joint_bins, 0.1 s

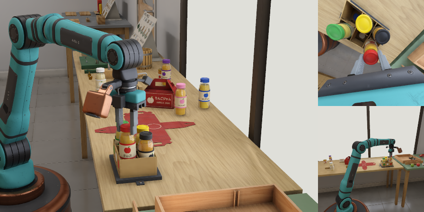R joints 41 19 75 0 85 76, 666 -517 158, 1 0 -100, 89 -45 0, 39. Base. Camera 898 -1810 656, -10 95 -31, 99 11 0

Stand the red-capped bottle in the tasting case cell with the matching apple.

128 128 130 128 126 128 66 128 128 128
